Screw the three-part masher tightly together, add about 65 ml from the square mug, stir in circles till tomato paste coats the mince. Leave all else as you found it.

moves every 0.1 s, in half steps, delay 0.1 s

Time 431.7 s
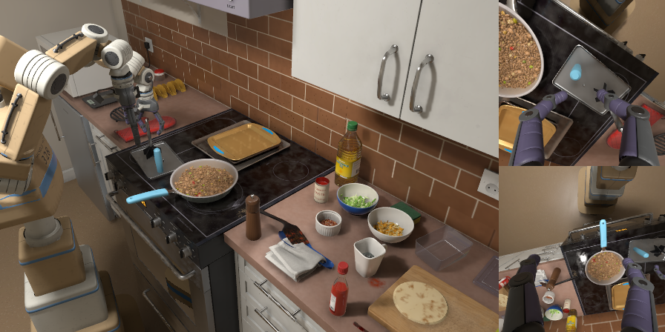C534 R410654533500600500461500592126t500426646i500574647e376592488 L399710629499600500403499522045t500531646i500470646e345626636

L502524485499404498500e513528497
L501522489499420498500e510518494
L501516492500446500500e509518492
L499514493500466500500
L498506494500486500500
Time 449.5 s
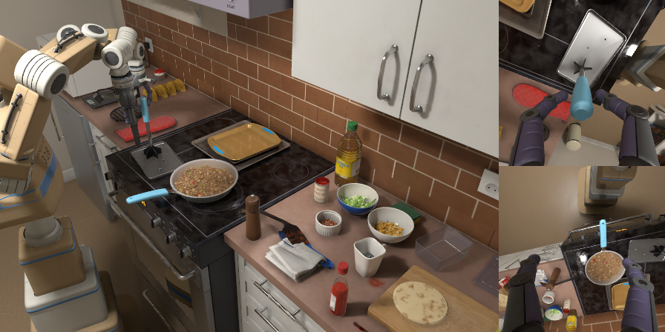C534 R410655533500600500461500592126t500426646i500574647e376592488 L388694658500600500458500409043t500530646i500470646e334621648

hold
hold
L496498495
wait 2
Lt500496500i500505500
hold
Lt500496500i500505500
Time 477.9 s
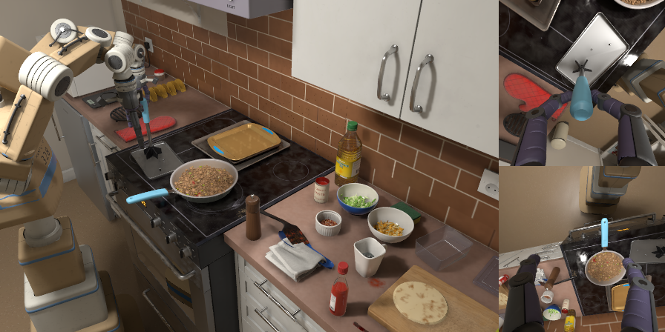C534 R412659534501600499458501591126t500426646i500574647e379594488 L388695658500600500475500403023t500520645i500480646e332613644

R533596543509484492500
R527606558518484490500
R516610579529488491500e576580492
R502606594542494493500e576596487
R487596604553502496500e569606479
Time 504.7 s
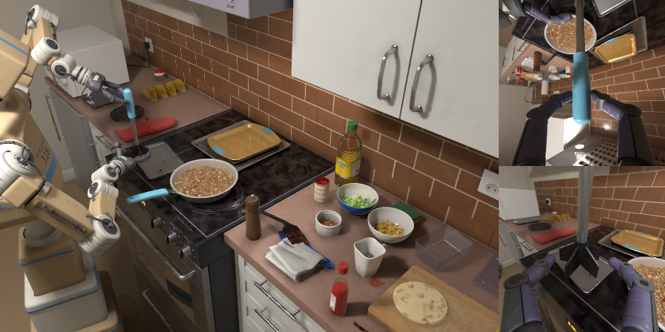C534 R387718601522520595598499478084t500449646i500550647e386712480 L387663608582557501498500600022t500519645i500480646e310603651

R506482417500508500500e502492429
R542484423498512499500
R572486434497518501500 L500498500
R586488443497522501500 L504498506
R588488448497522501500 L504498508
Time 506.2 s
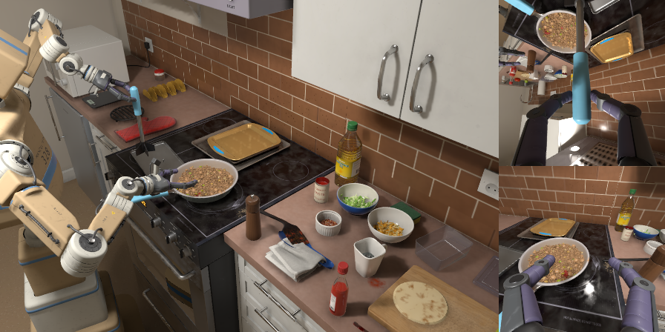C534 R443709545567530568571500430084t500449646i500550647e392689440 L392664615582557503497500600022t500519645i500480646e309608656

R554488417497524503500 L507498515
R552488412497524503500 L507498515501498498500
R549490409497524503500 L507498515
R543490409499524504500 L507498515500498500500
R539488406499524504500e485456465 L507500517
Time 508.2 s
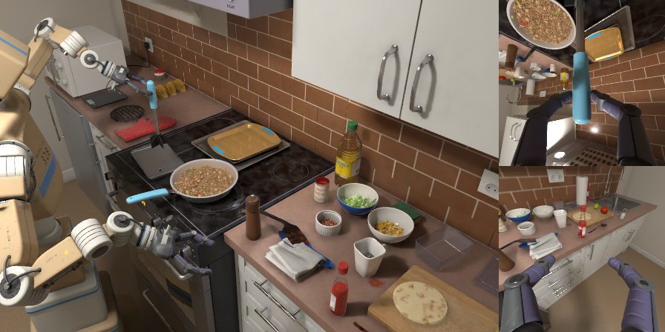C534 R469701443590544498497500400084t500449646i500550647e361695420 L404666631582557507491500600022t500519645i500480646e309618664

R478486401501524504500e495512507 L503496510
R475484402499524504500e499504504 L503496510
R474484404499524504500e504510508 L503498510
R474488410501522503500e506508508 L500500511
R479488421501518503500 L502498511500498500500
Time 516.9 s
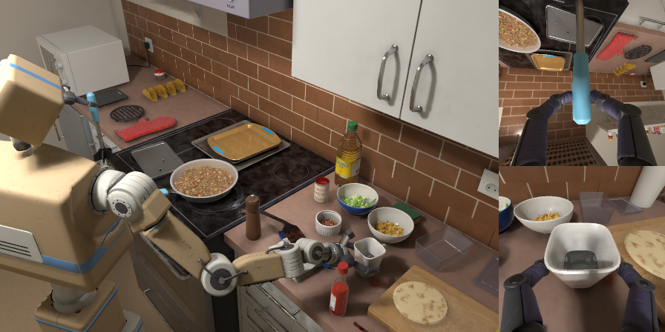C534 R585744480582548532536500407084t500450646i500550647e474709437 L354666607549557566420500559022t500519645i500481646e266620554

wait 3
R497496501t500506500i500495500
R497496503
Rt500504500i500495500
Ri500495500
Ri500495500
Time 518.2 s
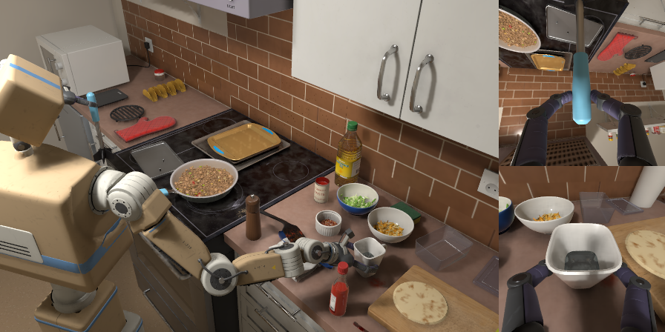C534 R585743481582548532536500407067t500458646i500541647e474709437 L354666607549557566420500559022t500519645i500481646e266620554

R496480499t500506499i500490499
R496464499t500518497i500469494
R494446500t500530492i500452484
R490428504501496498500t500535489i500449480e508490486
R485414511501492498500t500537488i500449479e512486486
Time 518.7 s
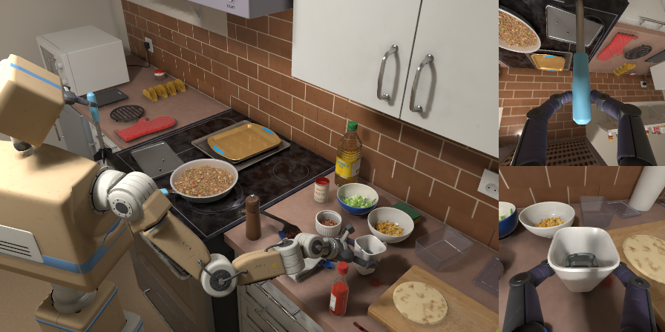C534 R584738481582548532536500407063t500460646i500540647e474709436 L354666607549557566420500559022t500519645i500481646e266620554

R479410520500490500500e515484495
R469418533502488501500e514488503
R462424547502484501500
R453440558500482500500
R445450566501482498500
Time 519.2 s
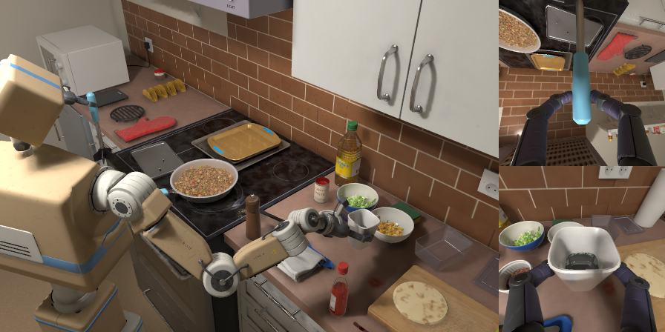C534 R578717489578548540546500411062t500461646i500540646e477706435 L354666607549557566420500559022t500519645i500481646e266620554

R442464569500484500500
R442468574500484500500
R442472574502482501500e506500528
R440472573502482501500e506498528
R439474570500482500500e506498533
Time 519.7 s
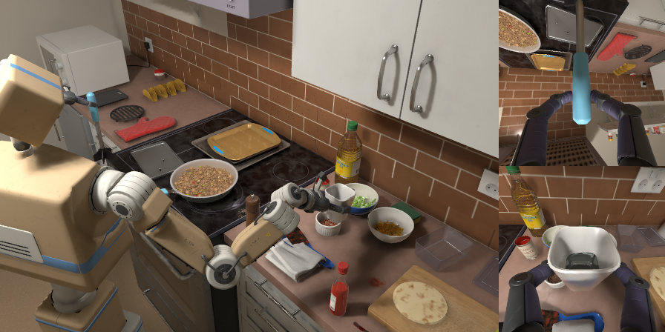C534 R563708509571548551559500419062t500461646i500540646e478707442 L354666607549557566420500559022t500519645i500481646e266620554

R437476570500482500500e504500534
R436480567502484501500e501500535
R434480568502484501500e500502537
R434484566500482500500
R433488565500482500500
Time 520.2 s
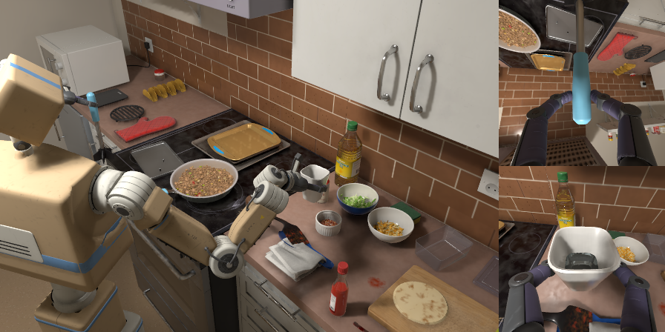C534 R546703529562548561570500429062t500461646i500540646e478707451 L354666607549557566420500559022t500519645i500481646e266620554

R431490565502482501500
R427490563502482501500
R428492560501484498500
R427496559500484500500
R424500560500482500500
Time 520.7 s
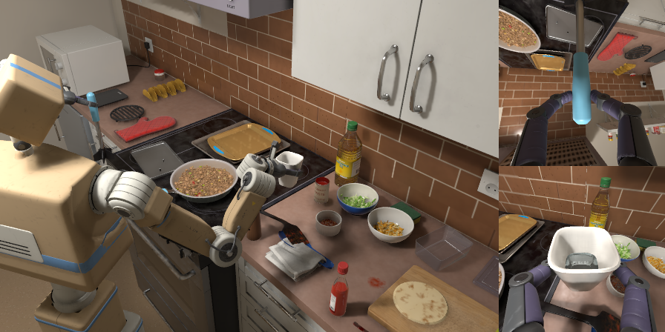C534 R528702547552548571580500441062t500461646i500540646e475708462 L354666607549557566420500559022t500519645i500481646e266620554

R425502558502484501500
R424504554502484501500e480510522
R421508550500482500500e482510517
R421512546500482500500e480512513
R422516544500484500500e478514513
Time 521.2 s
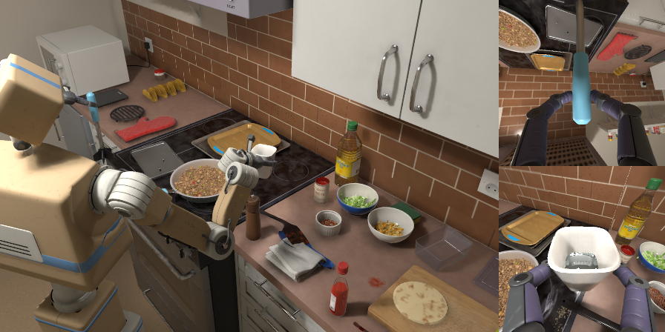C534 R506704564540548578589500454062t500461646i500540646e470710469 L353666607549557566420500559022t500519645i500481646e266620554

R420520543502484501500e478514506
R417524540502484501500e480514501
R419526536501484498500
R420528532500482500500
R423530531502482501500
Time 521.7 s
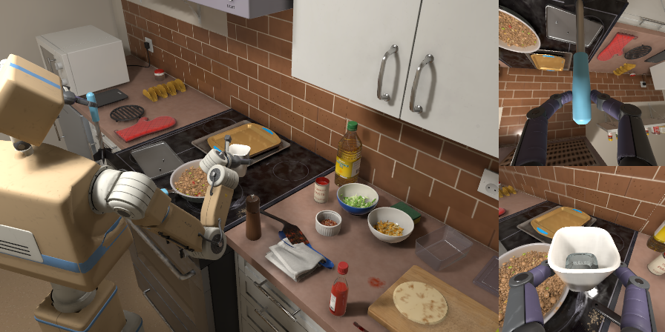C534 R484712576528548583595500468062t500461646i500540646e464714471 L353666607549557566420500559022t500519645i500481646e266620554

R426530528502484501500
R435526523500486500500
R444520521500488500500e493502508
R459514516502492501500
R470510510502494501500
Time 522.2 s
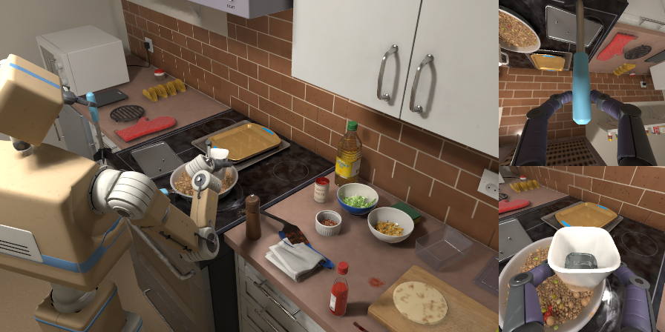C534 R465720584516549586598500481062t500461646i500540646e459716472 L353666607549557566420500559022t500519645i500481646e266620554

R482504501
hold
hold
hold
hold
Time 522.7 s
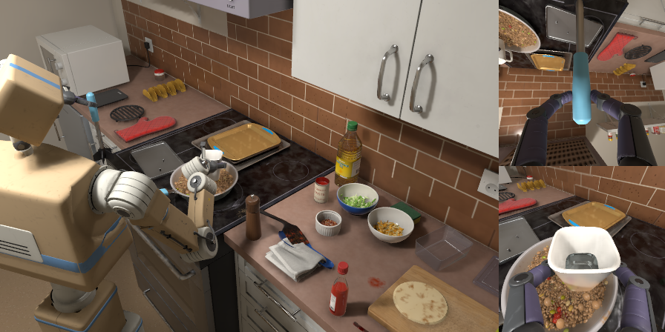C534 R461722586514548587599501484062t500461646i500540646e458717472 L353666607549557566420500559022t500519645i500481646e266620554

hold
R501496496
R503496497
hold
hold
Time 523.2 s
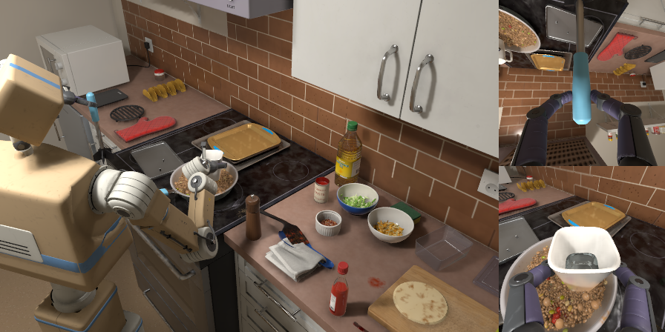C534 R462722586514548587599501484062t500461646i500540646e458717472 L353666607549557566420500559022t500519645i500481646e266620554

hold
R500494496498500495500
R502494494494500489500
R504492495492500484500
R505494493489500480500
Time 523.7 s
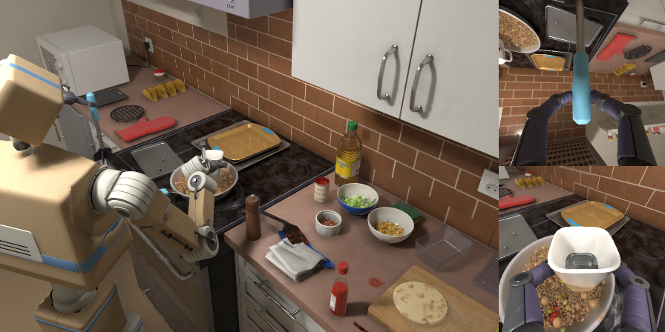C534 R462722586516549585599496484062t500461646i500540646e459716473 L353666607549557566420500559022t500519645i500481646e266620554

R505494493486500475500
R505492493485500472500
R504492495485500472500
R504494495485500472500
R502494494485500472500
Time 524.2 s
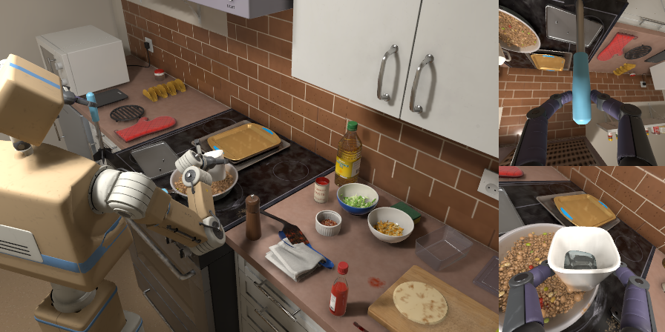C534 R464722585528555579595472486062t500461646i500540646e465711477 L353666607549557566420500559022t500519645i500481646e266620554

R502494494485500472500
R500496496483500472500
R499500497483500472500
R496502499485500472500
R496502499484500474500
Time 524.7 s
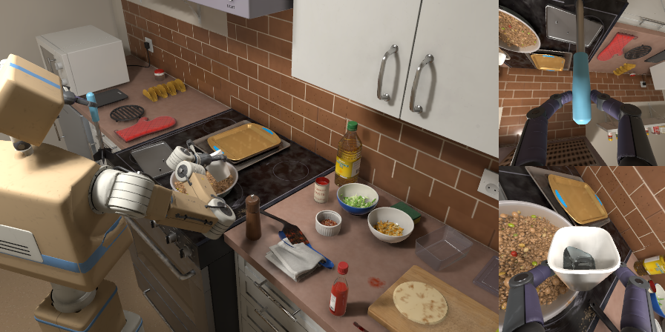C534 R465722584544557570583446492062t500461646i500540646e472701484 L353666607549557566420500559022t500519645i500481646e266620554

R496500499486500477500
R496500499487498480500
R496500499490498483500
R496500499493500486500
R496498499494500489500
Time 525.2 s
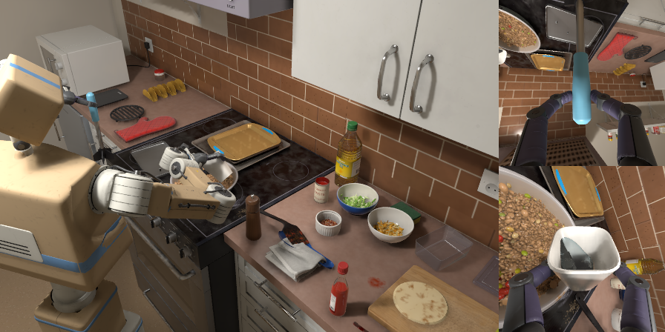C534 R465723584555554563570429501062t500461646i500540646e472695491 L353666607549557566420500559022t500519645i500481646e266620554

R496494499494500489500
R496494499494500489500
R496494499494500489500
R496494499494500489500
R497494497494500489500
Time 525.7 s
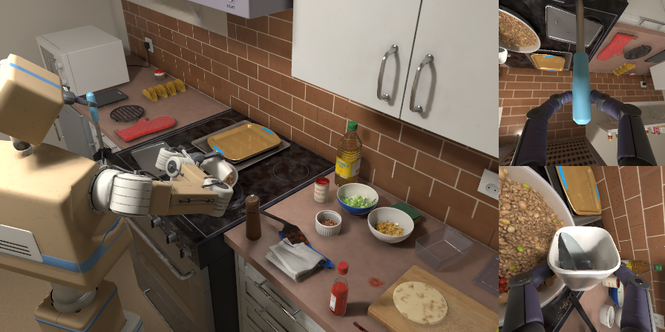C534 R464723585561552560562421505062t500461646i500540646e470692496 L353666607549557566420500559022t500519645i500481646e266620554

R498494499494500489500
R496496499494500489500
R496494499496500490500
R496494499496500490500
R496496499494500489500
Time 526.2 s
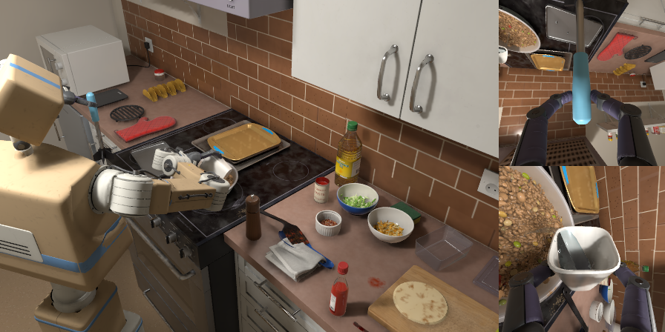C534 R464723585566548557553416510062t500461646i500540646e468690499 L353666607549557566420500559022t500519645i500481646e266620554

R496496499494500489500
R496494499494500489500
R496496499494500489500
R496496499497500492500
hold
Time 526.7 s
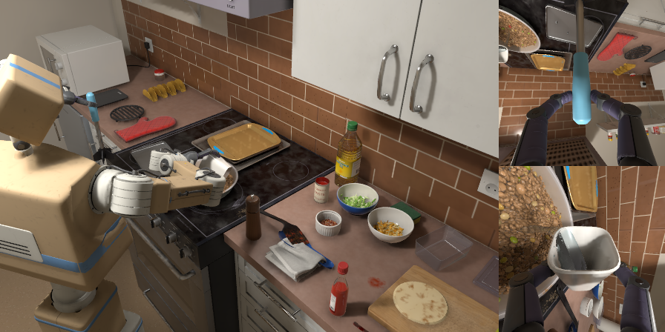C534 R463723585571544554544411515062t500461646i500540646e465689502 L353666607549557566420500559022t500519645i500481646e266620554

hold
R501496496
hold
hold
hold
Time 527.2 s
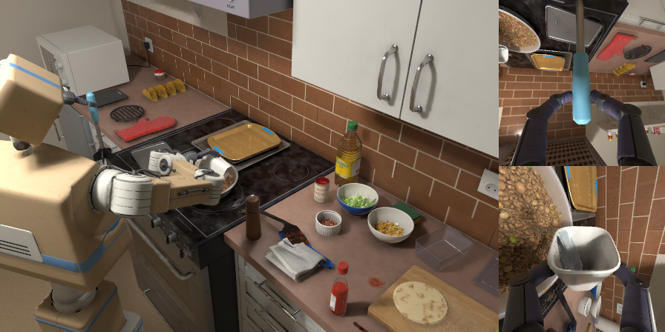C534 R463723585572544554543411515062t500461646i500540646e465688503 L353666607549557566420500559022t500519645i500481646e266620554

hold
hold
hold
hold
hold
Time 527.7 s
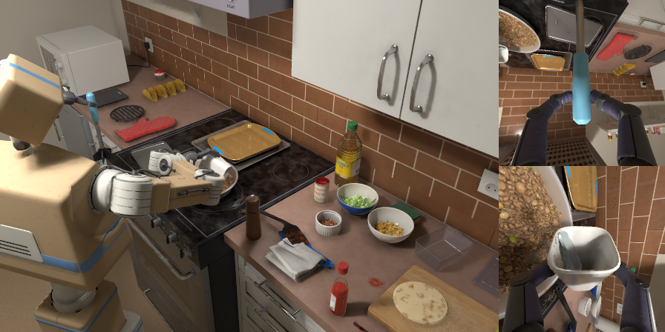C534 R463723585572544554543411515062t500461646i500540646e465688503 L353666607549557566420500559022t500519645i500481646e266620554

R502496494505500509500
R505496493508500516500
R507498492513500522500
R507500492517500528500
R507498492518500531500
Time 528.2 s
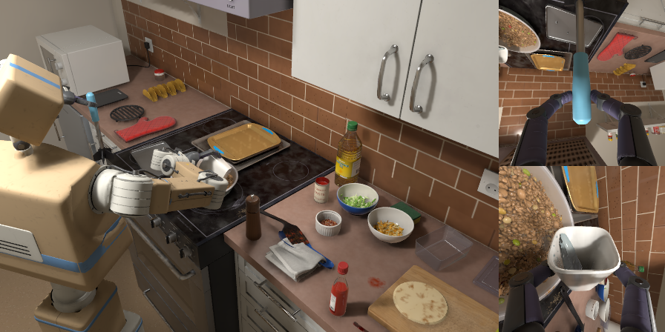C534 R463723585567548557552415510062t500461646i500540646e468690499 L353666607549557566420500559022t500519645i500481646e266620554

R507496494518500531500
R505494493518500529500
R504490495518500529500
R504488495518500529500
R501488496518500531500
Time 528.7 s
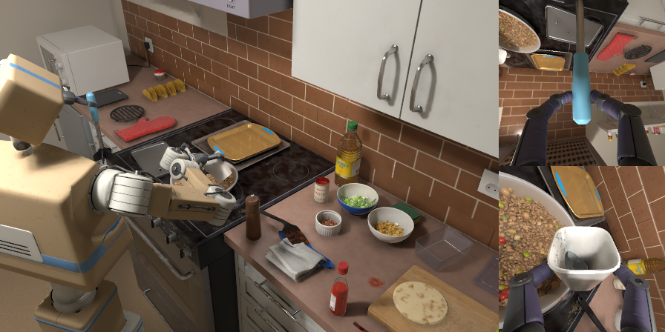C534 R465723584551556566575434498062t500461646i500540646e472697489 L353666607549557566420500559022t500519645i500481646e266620554

R500488496518500531500e485536468
R499490497518500529500e482534471
R501492498518500529500e474538472
R499496497518500531500
R496494499518500531500
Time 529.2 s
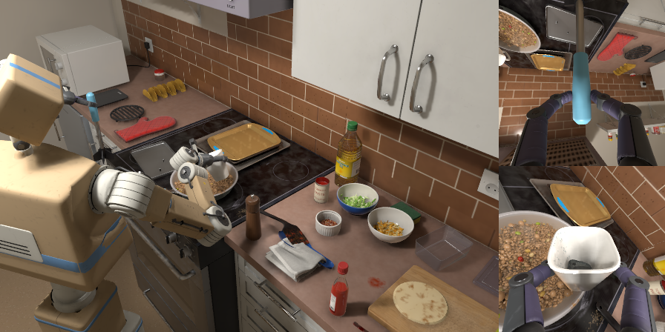C534 R465721584534557575591460489062t500461646i500540646e467708479 L353666607549557566420500559022t500519645i500481646e266620554

R496494499518502529500
R496494500518502529500
R496494500518500529500
R496496499514500525500e480512492
R496496499511500520500
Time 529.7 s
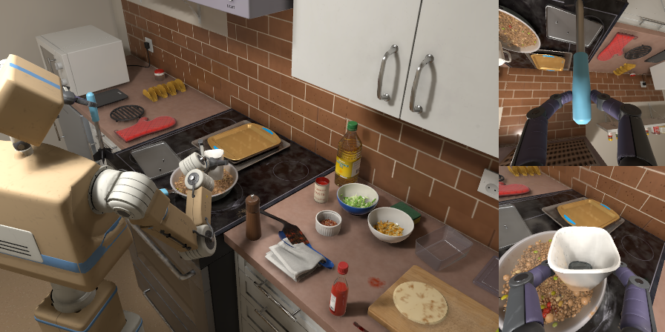C534 R463721585519551584598490484062t500461646i500540646e456717474 L353666607549557566420500559022t500519645i500481646e266620554

hold
R499496497503500503500
hold
hold
hold
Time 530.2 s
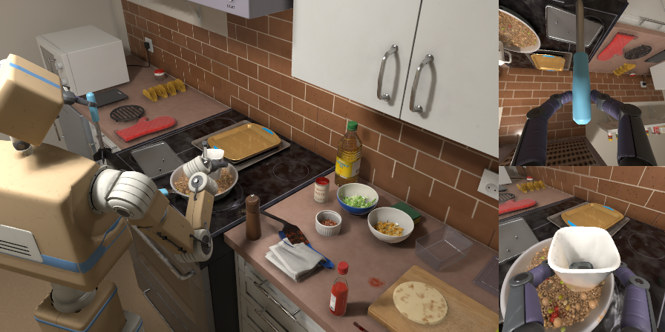C534 R463721585514548587599501484062t500461646i500540646e455718472 L353666607549557566420500559022t500519645i500481646e266620554

R515488491500502500500
R532480485500506500500
R548474476500510500500
R564468470501514498500
R577462464501516498500
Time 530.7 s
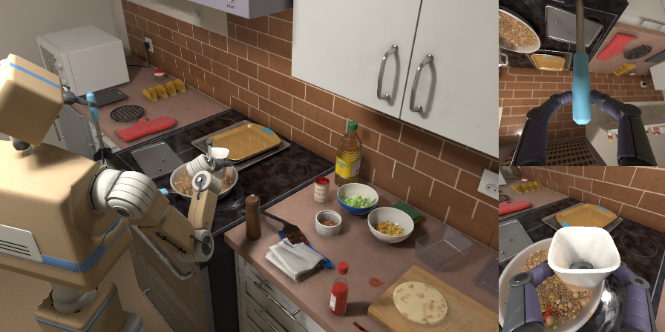C534 R469718583518548586598501480062t500461646i500540646e456718472 L353666607549557566420500559022t500519645i500481646e266620554

R585458461500520500500e523488503
R589458456500522500500e527486502
R588462454501520498500
R588464447501520498500
R585468446503522499500
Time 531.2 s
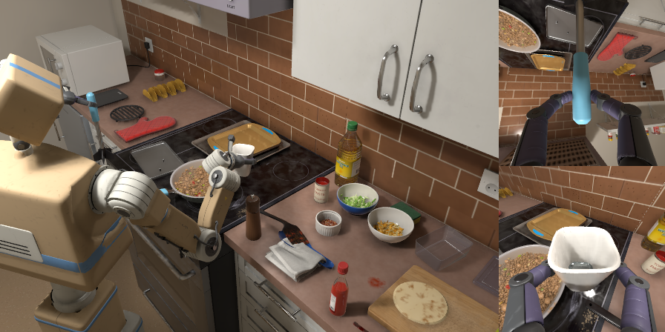C534 R493708572533547582593500463062t500461646i500540646e461715472 L353666607549557566420500559022t500519645i500481646e266620554

R583474443501522498500e526490489
R582478441500522500500e529488486
R580482435500522500500
R580484431501520498500
R578488430501520498500
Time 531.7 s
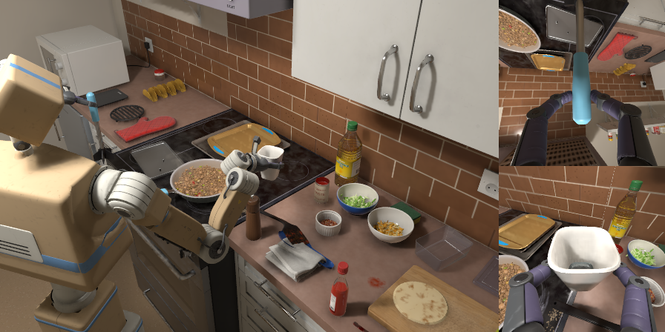C534 R517703556549546574583500445062t500461646i500540646e467713469 L353666607549557566420500559022t500519645i500481646e266620554

R574492429501522498500
R574496424501522498500e521496454
R571498425501522498500e519494452
R569500424501522498500e514494456
R570502423501522498500e510496454
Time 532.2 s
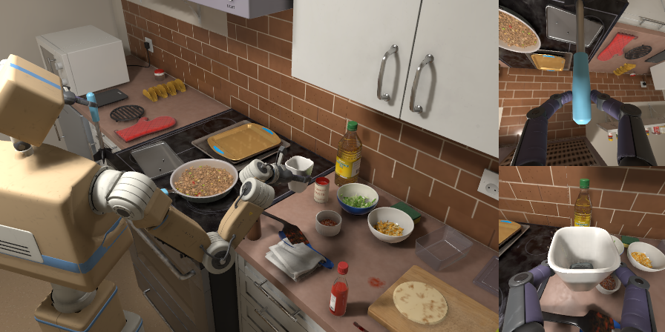C534 R539703537563545563571500430062t500461646i500540646e472712458 L354666607549557566420500559022t500519645i500481646e266620554

R566508421501522498500e508496454
R562510421501522498500
R560512421501522498500
R562514417499522497500
R560518416499522497500
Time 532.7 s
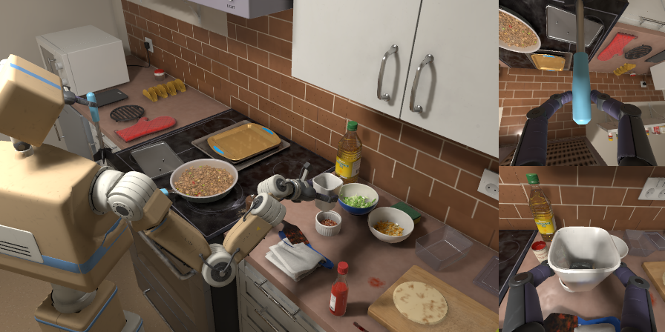C534 R558706515575544550555500417062t500461646i500540646e473711446 L354666607549557566420500559022t500519645i500481646e266620554

R557520417501520498500e502490462
R556524419501518498500e503488465
R556528421501516498500e505490472
R551544428499512497500
R543562436499508497500
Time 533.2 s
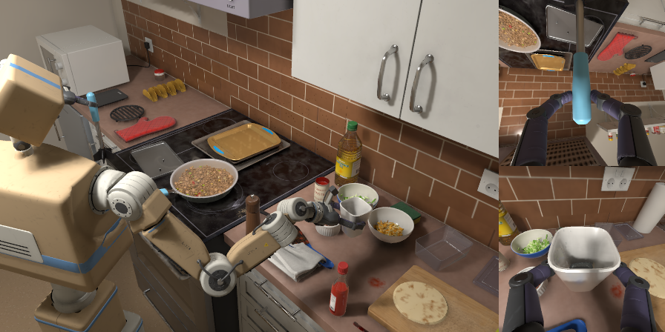C534 R576714492583543536540500408062t500461646i500540646e474709436 L354666607549557566420500559022t500519645i500481646e266620554

R529574456
R518580471
R509570484
R500556494
R496540499
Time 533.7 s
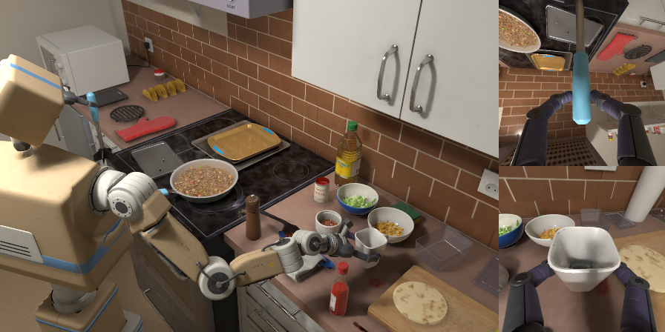C534 R585734481584542533537499407062t500461646i500540646e473709435 L354666607549557566420500559022t500519645i500481646e266620554

R496522499e505498504
R497516497
R497512497
hold
hold
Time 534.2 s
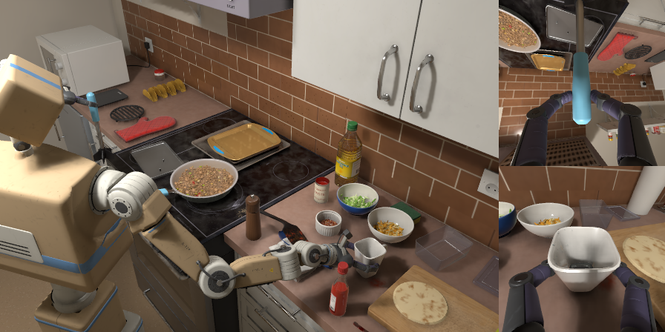C534 R585742480584542533537499407062t500461646i500540646e473710436 L354666607549557566420500559022t500519645i500481646e266620554

R498498499t500527493i500459487
Rt500509499i500485498
Rt500499500i500501500
Rt500497500i500503500
Rt500495500i500504500
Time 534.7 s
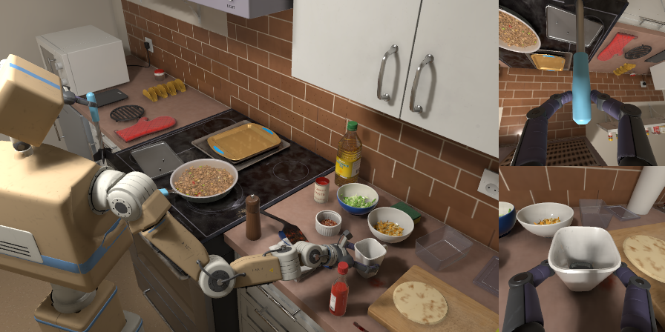C534 R585742480584542533537499407065t500460646i500542647e473710436 L354666607549557566420500559022t500519645i500481646e266620554

Rt500490500i500508500
Rt500493500
Ri500503500
hold
hold
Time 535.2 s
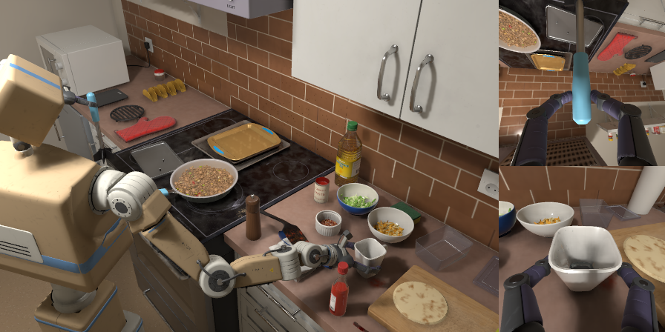C534 R585743480584542533537499407082t500451646i500549647e473710436 L354666607549557566420500559022t500519645i500481646e266620554

hold
hold
R494494498
R483484495
R466472488
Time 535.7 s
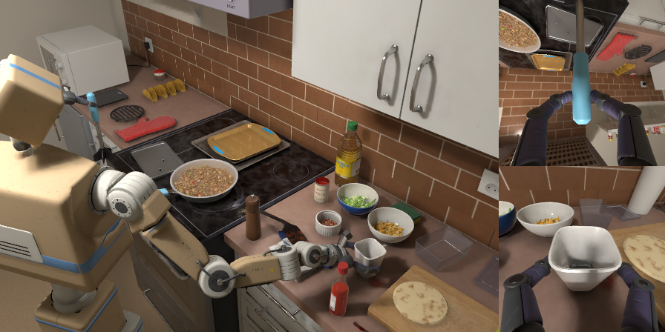C534 R585742480584542533537499407082t500451646i500549647e473710436 L354666607549557566420500559022t500519645i500481646e266620554

R449458482
R439444480
R444426490500498500500
R452414507502494501500e493496475 Lt500471486i500544471
R455410525503488499500e508488481
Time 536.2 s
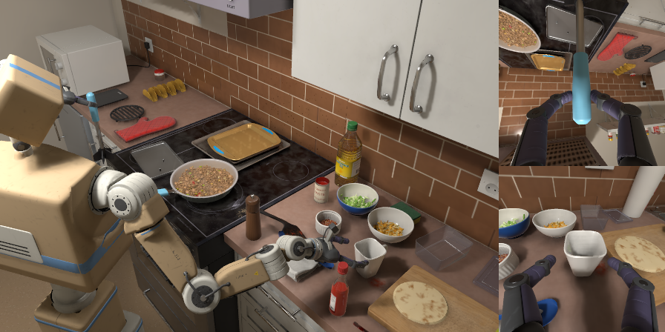C534 R573730477584542533537498407082t500451646i500549647e463714428 L353666607549557566420500559022t500519645i500481646e266620554

R461420532501484498500
R476450523500488500500
R491480507
hold
hold
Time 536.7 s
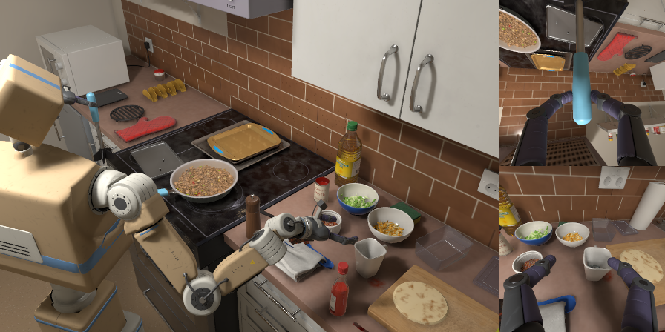C534 R565715483581542541545499411082t500451646i500549647e465711425 L354666607549557566420500559022t500519645i500481646e266620554

hold
R496494500
R495492502
hold
hold
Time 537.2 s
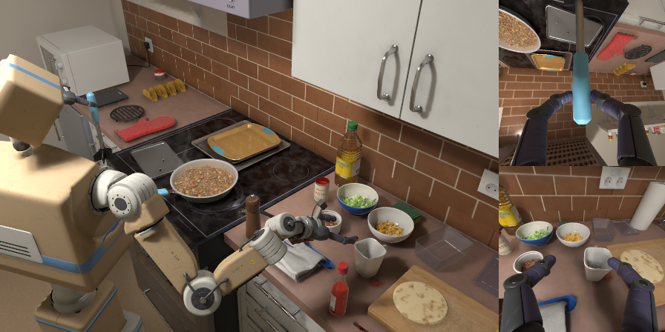C534 R564714483581542541546499411082t500451646i500549647e465711425 L354666607549557566420500559022t500519645i500481645e266620554

hold
R469480524501488498500t500513500i500488500 L509496495
R438464553501476496500 L520496493500502500500
R428464561503474497500t500511500i500488500 L524496495500504500500
R424468566503472497500t500506500i500493500e505496498 L526494493
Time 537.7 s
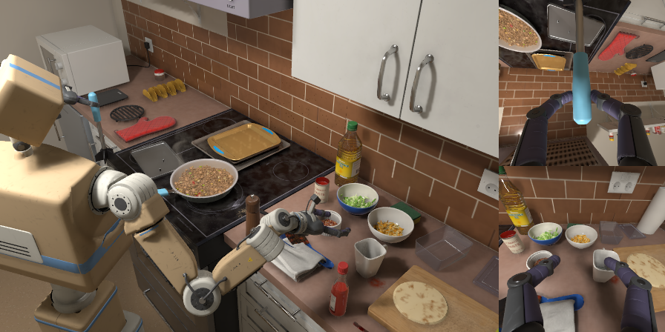C534 R558711489578541548553499415064t500460646i500541647e465712425 L356666606549557566420500560022t500519645i500481645e268619554

R425470567503472499500t500508499i500487498e510492496 L529494492500504500500
R424470566503470499500t500504500i500496500 L532494491500506500500
R426470565503470497500t500505499i500493499 L533494492501508498500
R424470566503470497500t500515496i500479494 L533494492501508498500
R424470566503472499500t500504500i500493499 L531494493500508500500
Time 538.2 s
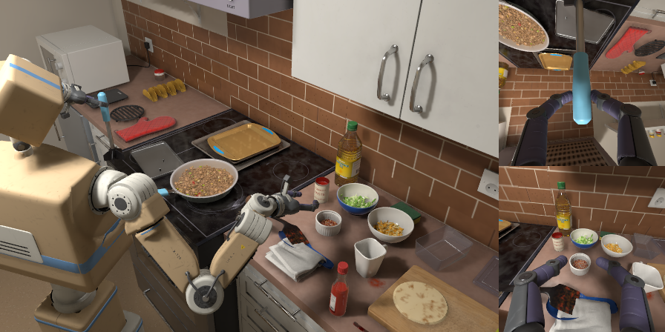C534 R538703508564537567573499431044t500470645i500530646e467710425 L366665605552557563423500564022t500519645i500481645e275618556

R426470565503472499500t500495502i500506502 L533492492500508500500
R424470564503470499500 L534492490500508500500
R424472564504470500500t500495501 L533494492500510500500
R424474560504472500500 L531494493501510498500
R420474560503472499500 L532494491501508498500e523498503
